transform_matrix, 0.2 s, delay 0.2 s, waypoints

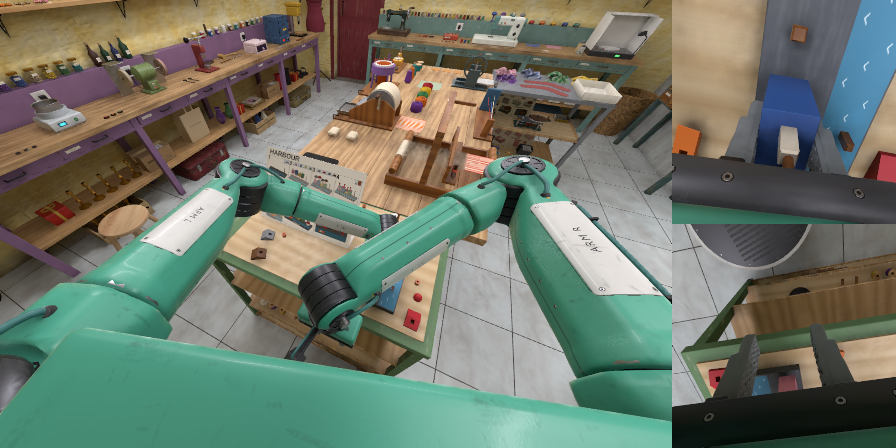R 262 39 227, 0 -1 -100, 29 96 -1, 46. L 524 -72 77, 1 0 -100, -29 -96 -1, 36. Base. Camera 133 10 754, 64 9 -76, 14 -99 0
right matrix: -0.956 0.295 -0.004 0.262 0.295 0.956 -0.006 0.039 0.002 -0.007 -1.000 0.227; gripper: 0.046
left matrix: 0.957 -0.289 0.013 0.524 -0.290 -0.957 0.003 -0.072 0.012 -0.007 -1.000 0.077; gripper: 0.036
base: 0.000 0.000 0.000

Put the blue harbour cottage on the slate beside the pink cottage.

right matrix: -0.956 0.295 -0.004 0.263 0.295 0.956 -0.008 0.040 0.002 -0.008 -1.000 0.227; gripper: 0.045
left matrix: 0.956 -0.295 0.006 0.523 -0.295 -0.956 0.003 -0.071 0.005 -0.004 -1.000 0.066; gripper: 0.046
